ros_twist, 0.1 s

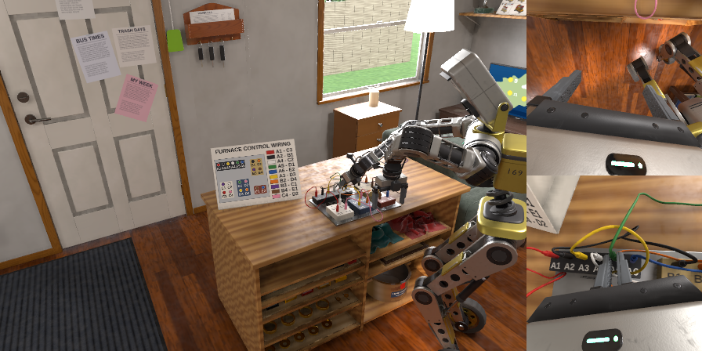R 605 -59 73, 60 -24 -76, -38 -93 0, 11. L 330 190 170, 0 0 -100, -72 -70 0, 110. Base. Camera 78 1572 990, 46 -77 -45, -87 -49 -5

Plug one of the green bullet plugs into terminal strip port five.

right_twist: {linear: {x: 0.000, y: -0.002, z: -0.029}, angular: {x: 0.00, y: 0.00, z: 0.00}}
right_gripper: {position: 0.000}
left_twist: {linear: {x: 0.000, y: 0.000, z: 0.000}, angular: {x: 0.00, y: 0.00, z: 0.00}}
left_gripper: {position: 0.110}
cmd_vel: {linear: {x: 0.000, y: 0.000}, angular: {z: 0.00}}
